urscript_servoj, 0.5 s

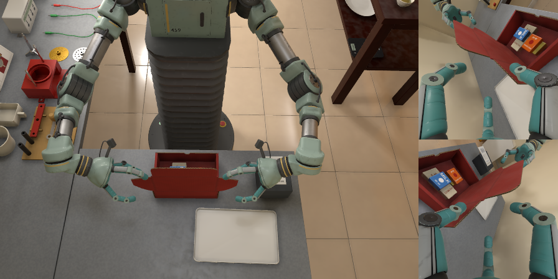R joints 63 28 -35 54 135 -101 19, 654 -147 244, 11 88 -47, 87 15 48, 89, tips 0 -53 147, 45 26 147, -45 26 147. L joints 69 34 -54 54 147 -91 11, 652 156 245, 11 -88 -47, -87 15 -48, 88, tips 0 52 147, 45 -26 147, -45 -26 147. Torso joints 488. Base. Camera 1035 40 1236, -47 3 -88, 1 100 4
servoj([1.1038, 0.4843, -0.6086, 0.9467, 2.3565, -1.7643, 0.3314]) # right
rq_move(96) # right
set_thumb([0.000, -0.053, 0.147]) # right
set_index([0.045, 0.026, 0.147]) # right
set_middle([-0.045, 0.026, 0.147]) # right
servoj([1.2048, 0.5847, -0.9436, 0.9384, 2.5702, -1.5885, 0.1886]) # left
rq_move(96) # left
set_thumb([0.000, 0.052, 0.147]) # left
set_index([0.045, -0.026, 0.147]) # left
set_middle([-0.045, -0.026, 0.147]) # left
set_torso([0.488])
set_base([0.000, 0.000, 0.0000])

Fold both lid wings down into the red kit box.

rq_move(95) # right
set_thumb([0.000, -0.052, 0.147]) # right
set_index([0.045, 0.027, 0.147]) # right
set_middle([-0.045, 0.027, 0.147]) # right
servoj([1.1995, 0.5796, -0.9457, 0.9585, 2.5519, -1.5645, 0.1937]) # left
rq_move(95) # left
set_index([0.046, -0.026, 0.147]) # left
set_middle([-0.046, -0.027, 0.147]) # left
set_base([0.000, 0.000, 0.0001])
